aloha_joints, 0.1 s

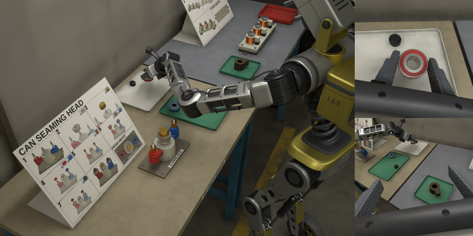R joints 4 59 34 124 -65 75 -31, 374 -266 323, 50 80 -34, 86 -50 9, 110. L joints 60 34 -59 69 -146 53 40, 694 270 72, 74 5 -68, 7 -100 0, 47. Torso joints 435. Base. Camera -478 1060 1004, 59 -48 -65, -64 -77 -1
[1.052, 0.601, -1.036, 1.203, -2.542, 0.923, 0.705, 0.43, 0.074, 1.028, 0.593, 2.163, -1.127, 1.313, -0.539, 1.00, 0.435, 0.000, 0.000, 0.000]

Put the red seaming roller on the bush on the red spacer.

[1.022, 0.749, -1.012, 1.428, -2.529, 1.019, 0.771, 0.34, 0.070, 1.024, 0.595, 2.165, -1.130, 1.314, -0.540, 1.00, 0.436, 0.000, 0.000, 0.000]
